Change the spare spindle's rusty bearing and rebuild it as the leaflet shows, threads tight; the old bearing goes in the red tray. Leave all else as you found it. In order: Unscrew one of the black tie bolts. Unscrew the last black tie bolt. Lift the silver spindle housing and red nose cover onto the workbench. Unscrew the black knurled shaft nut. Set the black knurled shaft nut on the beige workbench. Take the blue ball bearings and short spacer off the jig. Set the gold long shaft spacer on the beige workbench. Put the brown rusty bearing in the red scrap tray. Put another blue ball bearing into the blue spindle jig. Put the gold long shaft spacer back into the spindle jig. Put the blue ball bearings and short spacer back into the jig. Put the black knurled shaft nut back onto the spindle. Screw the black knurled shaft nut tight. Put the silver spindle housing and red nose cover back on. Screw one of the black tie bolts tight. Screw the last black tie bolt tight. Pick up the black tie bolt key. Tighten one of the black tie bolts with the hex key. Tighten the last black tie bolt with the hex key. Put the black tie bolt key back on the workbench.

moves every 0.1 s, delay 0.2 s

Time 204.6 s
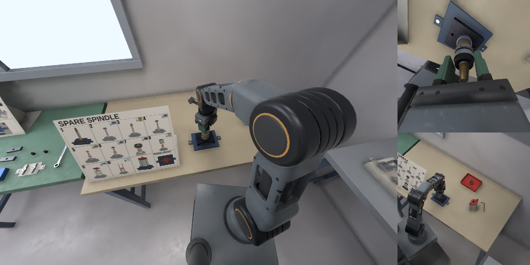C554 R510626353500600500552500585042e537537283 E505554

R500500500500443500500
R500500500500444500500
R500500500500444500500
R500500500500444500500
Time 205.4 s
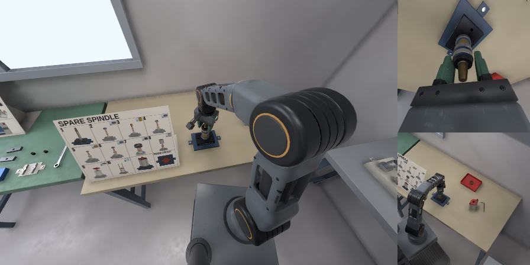C554 R510626353500600500410500544042e537537283 E505554

R500500500500444500500
R500499500500443500500
R500499500500444500500
R500500500500444499500
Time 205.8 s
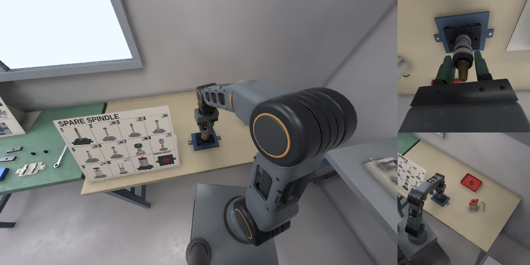C554 R510626353500600500407500462042e537537283 E505554

R500500500500444499500
R500500500500443500500
R500500500500444500500
R501500500500444500500
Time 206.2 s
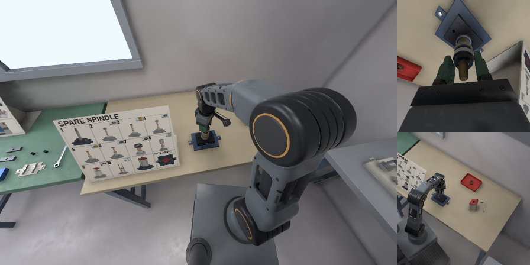C554 R510626353500600500466500406042e537537283 E505554

R500500500500443500500
R500500500500444500500
R500500500500445500500
R500500500500444500500
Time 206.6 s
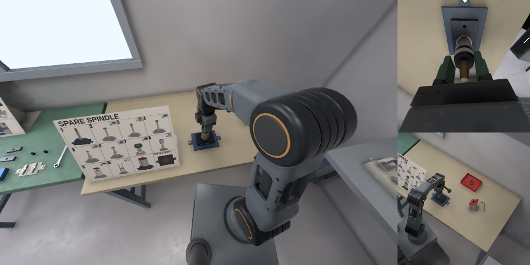C554 R510626353500600500547500412042e537537283 E505554

R500500500500444500483
R500500500500443500500
R500500500500448500500
R500500500500467500500
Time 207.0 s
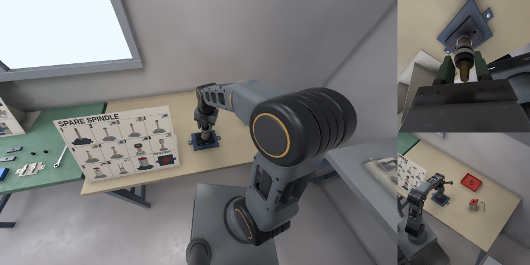C554 R510626353500600500594500465042e537537283 E505554

R500500500500488500500
R500500500500498500500
hold
hold
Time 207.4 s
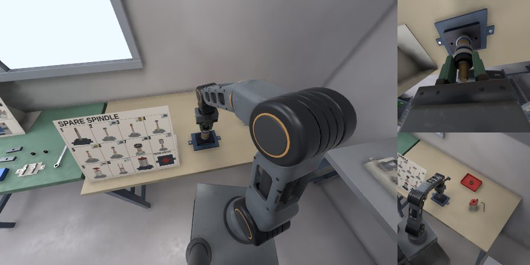C554 R510626353500600500599500515034e536537283 E505554

hold
R499500500500524500500
R499500500500547500500
R499500500500556500500
R499500500500556500500
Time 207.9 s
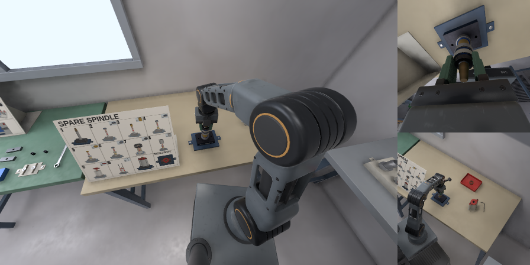C554 R510626353500600500600500503034e536537283 E505554

R499500500500558500500
R499500500500557500500
R499500500500556500500
R498500500500557500500
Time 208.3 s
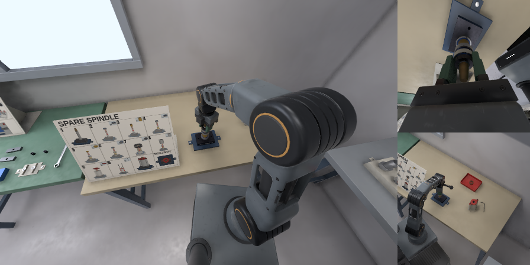C554 R510626353500600500562500421034e536537283 E505554

R498500501500557500500
R498500501500557500500
R498500501501557500500
R498500501501558500500
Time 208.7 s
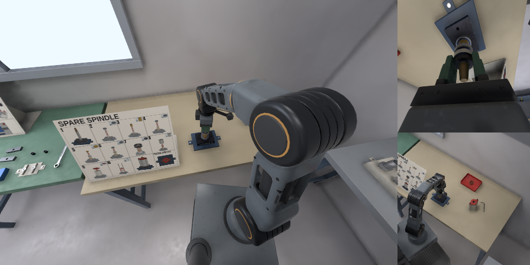C554 R510626353500600500483500401034e536537283 E505554

R498500501500557500500
R498500501501557500500
R499500501501556500500
R499500501501557500500
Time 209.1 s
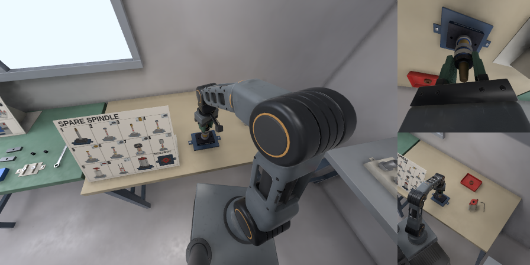C554 R510627352500600500415500447034e536537283 E505554

R499500501500558500500
R499500500500555500500
R500500500500493500500
hold
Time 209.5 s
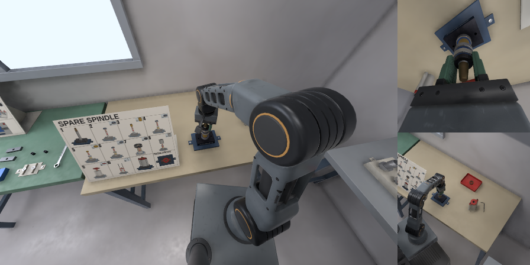C554 R510627353500600500401500517034e536537283 E505554

hold
hold
hold
R500500500500512500500
R500500500500525500500
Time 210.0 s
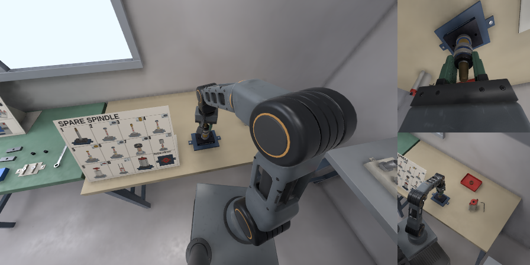C554 R510627353500600500401500511033e537537283 E505554

R500500500500531500500
R500500500500532500500
R499500500500532500500
R499500500500532500500
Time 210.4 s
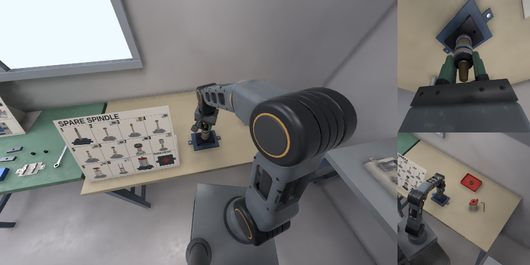C554 R510627353500600500407500538035e537537283 E505554

R499500500500531500500
R500500501500529500500
R500500501501519500500
hold
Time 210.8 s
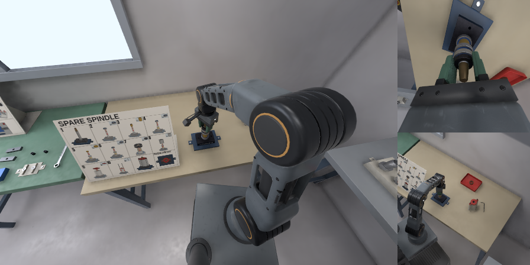C554 R510627353500600500434500575035e537537283 E505554

R499500500500502500500
hold
hold
R499500500500500500514
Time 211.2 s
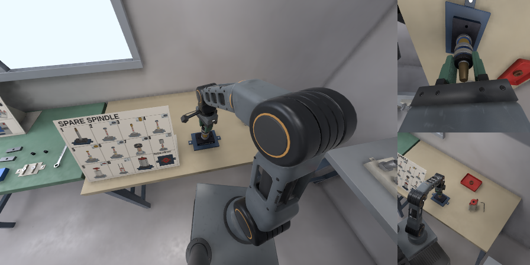C554 R510627353500600500447500585034e537537283 E505554

hold
hold
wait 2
R500500500
hold
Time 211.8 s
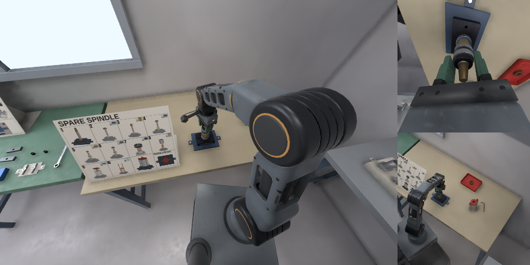C554 R510627353500600500447500585046e537537283 E505554

hold
R500488500
R501475500
R502468501
R505469503500498500503
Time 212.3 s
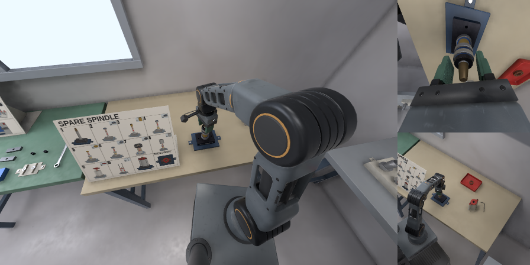C554 R510625353500600500447500585048e537537282 E505554

R512475508500495500500
R521482512500493500507
R530492517500490500500
R538500522499487500505
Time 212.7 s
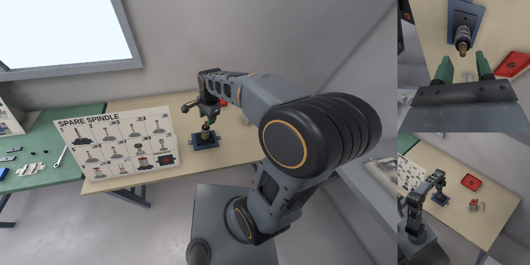C554 R513612354500600501444500583048e539535278 E505554

R545504527499484500500
R551504530500482500506
R554504531501481500500
R555505531501481499505
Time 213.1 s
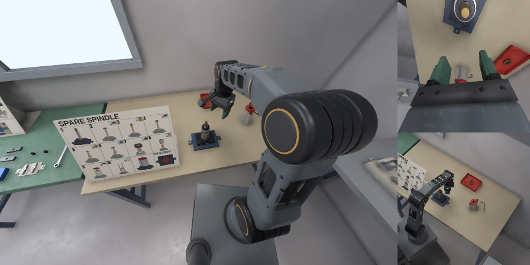C554 R528611363500600500430500571060e542537283 E505554

R554505531500481499500
R553504531500482499504
R548504528500484500500
R540504523500486500500
